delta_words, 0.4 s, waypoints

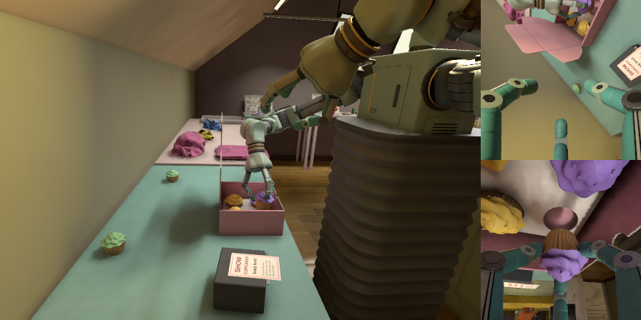R 93 375 786, 17 86 -47, 96 -25 -12, 49, tips 0 -33 146, 29 16 146, -28 15 146. L 86 46 484, -44 64 63, 69 69 -22, 66, tips 0 41 147, 35 -20 147, -36 -20 147. Base. Camera 480, 1 30 95, 100 -4 0

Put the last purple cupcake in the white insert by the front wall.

R down 43 tipaway 0 close 15t500506499i494496498m506496498 L right 0 open 1t500500500i500500500m499499500 B500500500
